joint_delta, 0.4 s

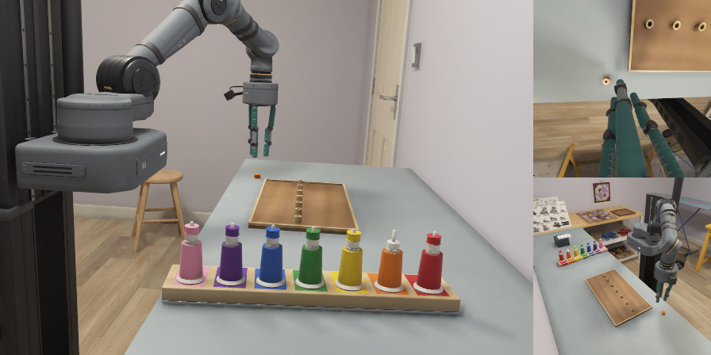R joints -86 32 44 76 -20 71 -8, 333 512 88, 0 -1 -100, 68 -73 1, 33. Torso joints 709. Base. Camera 431 -924 335, -5 97 -22, 100 6 5

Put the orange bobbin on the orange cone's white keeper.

R513456584428512472517500 B500500500
